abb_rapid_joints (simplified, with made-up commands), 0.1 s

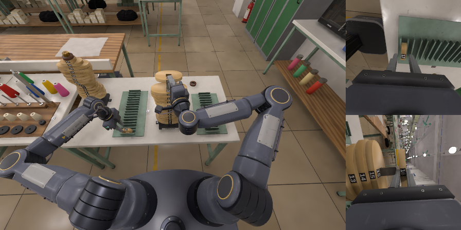R joints 25 68 77 132 13 -87 4, 498 -6 386, 97 26 0, 0 0 100, 16. L joints 69 78 82 102 96 -83 -58, 444 289 85, 0 -26 -97, 100 0 0, 31. Torso joints 535. Base. Camera 44 -1 789, 56 -2 -83, -3 -100 0
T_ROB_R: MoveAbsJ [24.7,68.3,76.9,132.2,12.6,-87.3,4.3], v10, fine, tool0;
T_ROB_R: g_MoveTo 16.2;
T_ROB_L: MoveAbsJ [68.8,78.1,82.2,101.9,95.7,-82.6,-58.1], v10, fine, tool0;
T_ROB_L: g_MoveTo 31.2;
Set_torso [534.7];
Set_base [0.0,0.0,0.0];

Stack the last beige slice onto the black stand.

T_ROB_R: MoveAbsJ [24.9,70.0,73.8,132.7,9.2,-87.9,5.6], v150, fine, tool0;
T_ROB_R: g_MoveTo 0.4;
T_ROB_L: MoveAbsJ [68.5,79.4,80.6,102.0,94.2,-81.1,-57.6], v100, fine, tool0;
Set_base [0.1,0.0,0.0];
